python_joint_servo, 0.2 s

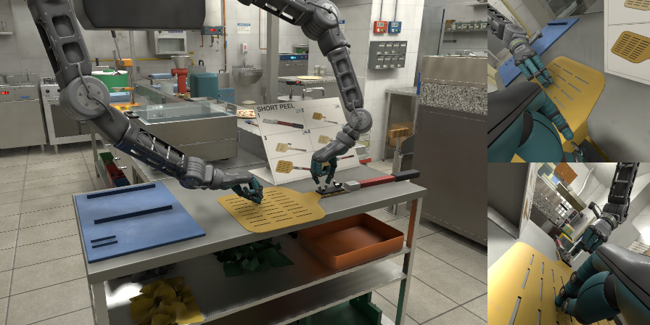R joints 13 -3 -97 51 61 21 -44, 184 246 12, 24 48 -84, 18 83 53, 0, tips 15 51 122, 25 53 126, 6 54 127, -10 42 59. L joints 36 68 -95 70 -48 55 37, 250 469 55, -1 0 -100, 40 92 0, 9, tips 15 -30 125, 15 -64 125, 7 -44 74, -10 -40 66. Torso joints 669. Base. Camera 1094 -365 484, -81 51 -30, 53 85 -1
right.servo_j([0.226, -0.051, -1.691, 0.883, 1.066, 0.370, -0.768])
right.gripper.move(0.000)
right.move_thumb(0.015, 0.051, 0.122)
right.move_index(0.025, 0.053, 0.126)
right.move_middle(0.006, 0.054, 0.127)
right.move_ring(-0.010, 0.042, 0.059)
left.servo_j([0.623, 1.195, -1.658, 1.230, -0.832, 0.957, 0.649])
left.gripper.move(0.009)
left.move_thumb(0.015, -0.030, 0.125)
left.move_index(0.015, -0.064, 0.125)
left.move_middle(0.007, -0.044, 0.074)
left.move_ring(-0.010, -0.040, 0.066)
torso.move(0.669)
base.move(0.000, 0.000, 0.000)

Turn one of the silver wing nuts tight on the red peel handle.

right.servo_j([0.225, -0.065, -1.700, 0.846, 1.063, 0.375, -0.758])
right.move_thumb(0.016, 0.049, 0.122)
right.move_index(0.023, 0.046, 0.124)
right.move_middle(0.006, 0.048, 0.124)
left.servo_j([0.456, 1.293, -1.562, 1.313, -0.456, 0.703, 0.766])
left.move_index(0.015, -0.064, 0.126)
left.move_middle(0.006, -0.044, 0.074)
